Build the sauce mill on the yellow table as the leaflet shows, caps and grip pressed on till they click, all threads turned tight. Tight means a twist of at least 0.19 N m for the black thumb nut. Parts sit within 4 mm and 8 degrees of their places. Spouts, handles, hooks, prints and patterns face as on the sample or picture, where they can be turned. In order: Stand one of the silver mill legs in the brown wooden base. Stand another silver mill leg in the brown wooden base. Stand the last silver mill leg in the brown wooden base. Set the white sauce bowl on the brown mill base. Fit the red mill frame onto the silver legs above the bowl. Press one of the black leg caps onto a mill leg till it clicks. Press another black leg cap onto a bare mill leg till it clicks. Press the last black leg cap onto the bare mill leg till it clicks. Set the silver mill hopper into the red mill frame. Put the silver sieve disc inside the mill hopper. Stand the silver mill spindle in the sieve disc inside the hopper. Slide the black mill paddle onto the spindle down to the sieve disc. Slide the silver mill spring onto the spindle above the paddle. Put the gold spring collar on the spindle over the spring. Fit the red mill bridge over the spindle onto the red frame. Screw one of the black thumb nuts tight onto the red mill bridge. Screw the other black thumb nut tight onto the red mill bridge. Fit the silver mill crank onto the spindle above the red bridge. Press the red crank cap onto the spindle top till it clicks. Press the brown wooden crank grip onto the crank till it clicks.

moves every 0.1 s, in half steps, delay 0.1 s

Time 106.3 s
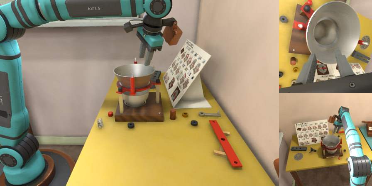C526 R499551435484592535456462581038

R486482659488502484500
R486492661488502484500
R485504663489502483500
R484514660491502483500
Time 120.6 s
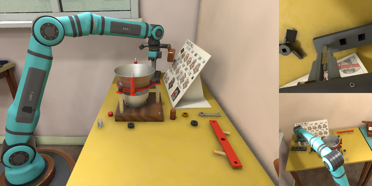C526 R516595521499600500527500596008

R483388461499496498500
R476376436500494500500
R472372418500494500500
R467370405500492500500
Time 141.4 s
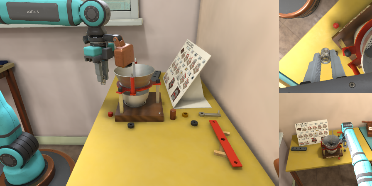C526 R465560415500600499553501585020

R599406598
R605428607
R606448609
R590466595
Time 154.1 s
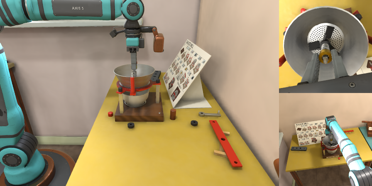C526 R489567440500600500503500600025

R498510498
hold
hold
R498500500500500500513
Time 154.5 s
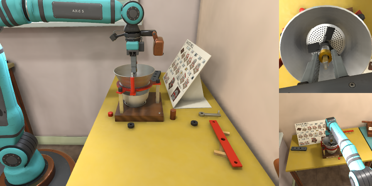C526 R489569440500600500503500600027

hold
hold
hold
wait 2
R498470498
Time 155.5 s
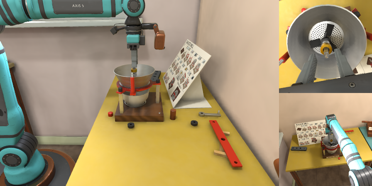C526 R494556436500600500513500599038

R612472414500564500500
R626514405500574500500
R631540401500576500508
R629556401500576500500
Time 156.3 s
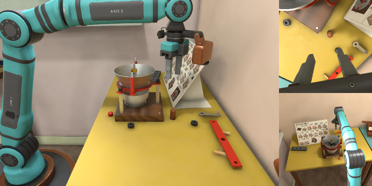C526 R535570407500600501580500560046

R615594413498568499500
R613598414498566499500
R611602416498566499500
R609600418498564499500
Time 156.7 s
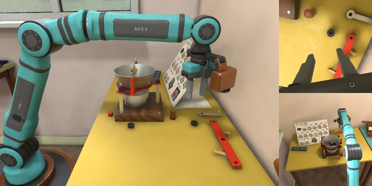C526 R551584395500600500595500530046

R602596423500560500500
R584582435500550500500
R563564450500538500500
R538538470
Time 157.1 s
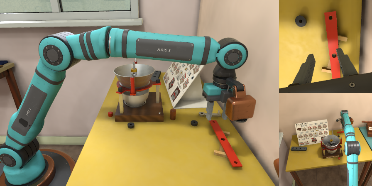C526 R566599384499600501600501501046

R518516484500512498500
hold
hold
hold
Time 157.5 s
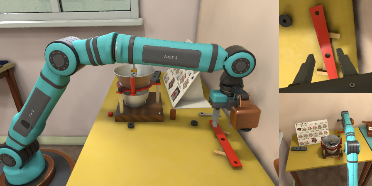C526 R569601382500600501600500496046

hold
R498514500498498500500
R498534500
R496554502
R496564502
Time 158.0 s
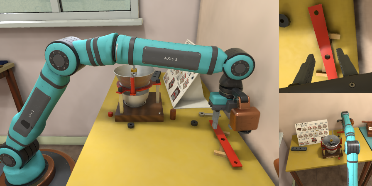C526 R569606382500600500600500496046

R496556500
R496542500
R498524500
hold
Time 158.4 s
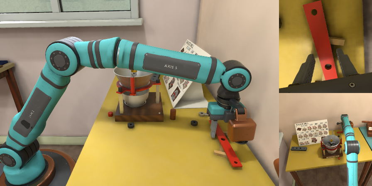C526 R568614382500600500600500496046

hold
hold
R498496498500500500460
R498496498500500500460
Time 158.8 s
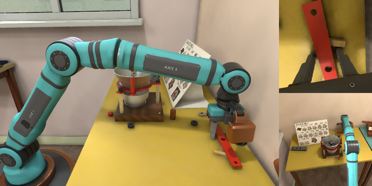C526 R569615382500600500600500496042

R498496498500500500460
R498496500500500500490
R498496500500500500490
R498496500500500500490
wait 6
R496496500
hold
hold
R498470500
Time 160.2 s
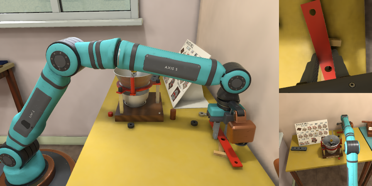C526 R568615382499600500600501496027

R494442502
R478408513
R459386529
R436378548
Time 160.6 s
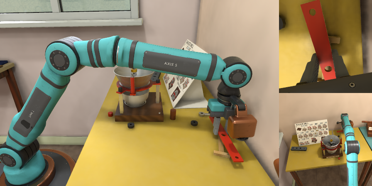C526 R567606383499600500600501496027

R418382565
R405388576
R399392580
R395398580
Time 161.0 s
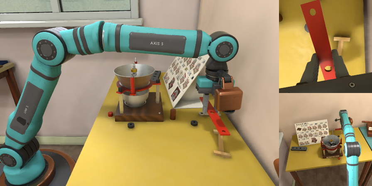C526 R555588394500600500600500496027

R393400582
R391404584
R389408586
R387416588
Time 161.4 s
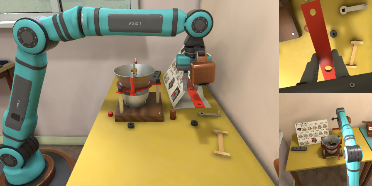C526 R538572407500600500600500496027

R383422590
R381430592
R379434595
R377442597
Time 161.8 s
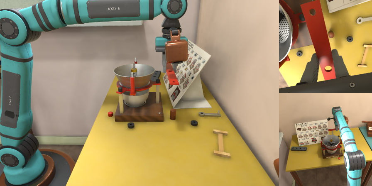C526 R517559424500600499600500496027

R375450597
R375460595
R383472590
R407494571
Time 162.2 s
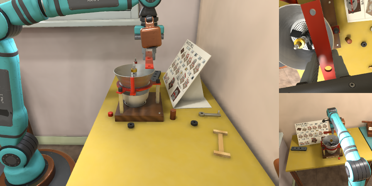C526 R498552439500600499600500496027

R434512552
R461518529
hold
hold
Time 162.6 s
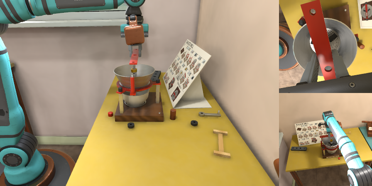C526 R490555446499600500600501496027

hold
hold
R498516500
R498532500500500498500
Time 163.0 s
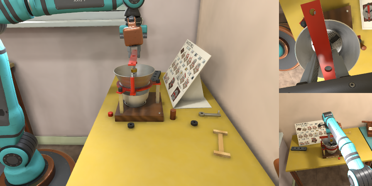C526 R490555446499600500600501496027

R498540500
R496536500
R496530500
R498524500
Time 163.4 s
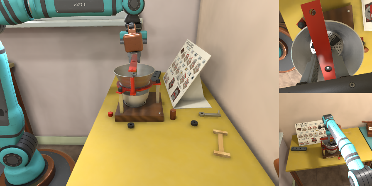C526 R490562446500600500600500496027

R498514500
hold
hold
hold
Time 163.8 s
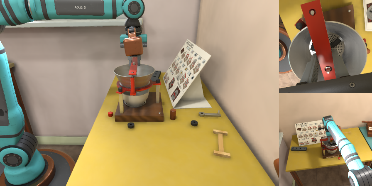C526 R490564446500600500600500496027

R498512498
R498524498
R498524498
hold
R496502500
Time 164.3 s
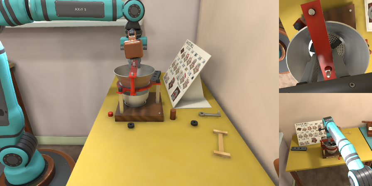C526 R490567446500600500600500496027

hold
hold
R498502500500500500513
hold
hold
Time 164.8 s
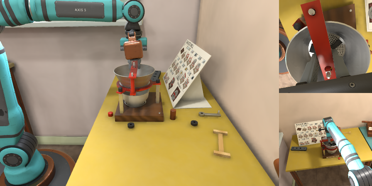C526 R490568446500600500600500496040

hold
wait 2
R496470498
R496442496502494498500
R495414484508474494500
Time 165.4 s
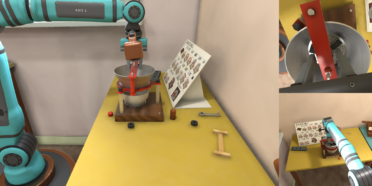C526 R490566446500600500600500496040

R495402470514450490500
R494412458516432484500
R494430451518420479500
R492450450517416474500
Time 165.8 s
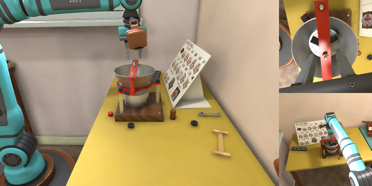C526 R489551441506599509596492528040

R492462448516414471503
R494472448515414469500
R493476448513414466500
R494482448511416461500
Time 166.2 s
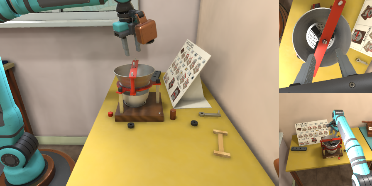C526 R489547433513597521574477563043

R493486449509416459500
R493492447506418457500
R494496448504420453500
R493502447503422451500
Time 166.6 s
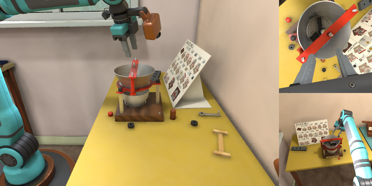C526 R488545424522591536525460588043

R492508446503422448500
R492512447500424446500
R492518448498426442500
R492522447496428440500
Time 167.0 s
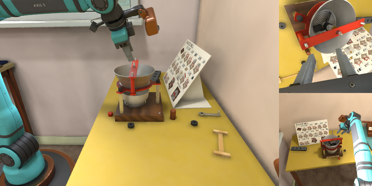C526 R487547416530583548474459587043

R492528446495430437500
R492542446493432435500
R493558448492436435500
R492592452493444439500
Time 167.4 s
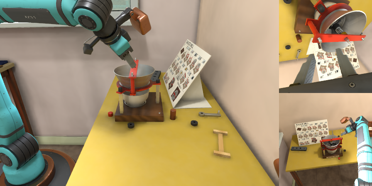C526 R487553407537572558432479570043

R494622460494454447500
R494648472496470464500
R497660483496482479500
R496664493
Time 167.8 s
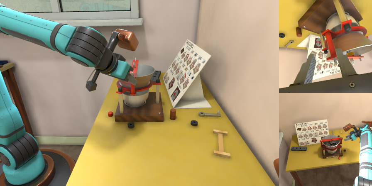C526 R486575402541564565416499554043

R495658496
R495632498
R495600498
R496560500
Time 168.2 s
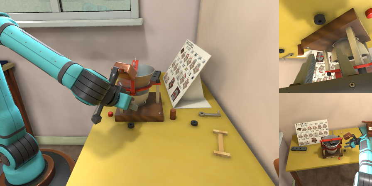C526 R486596402541564565415500553043

R497530499
hold
hold
R497498499
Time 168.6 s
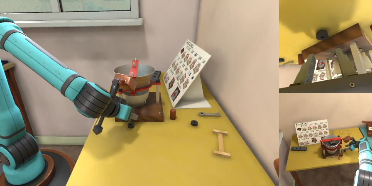C526 R486602402541564565415500553043

hold
R498510501
R499536503
R500556504
R499560503
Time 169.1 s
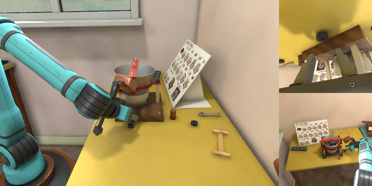C526 R486606402540565565415500553043

R498546501
R497526499
hold
hold
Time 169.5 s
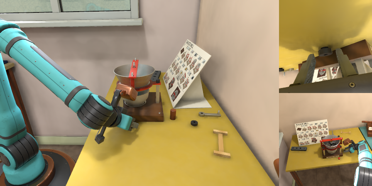C526 R486613402540564565415500553043

hold
R498498501500502500497
hold
R498496501500500500497
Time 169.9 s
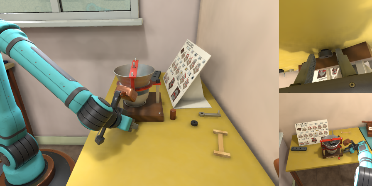C526 R486613402541564565416500554040

R497496499
R497498499500500500497
R497498499
R497498499500500500497
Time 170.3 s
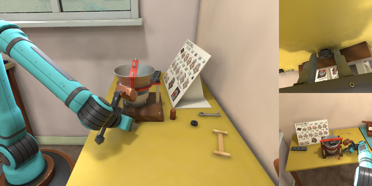C526 R486613402541565565415500553034

hold
R497496499499500498497
hold
R497498499500500500497
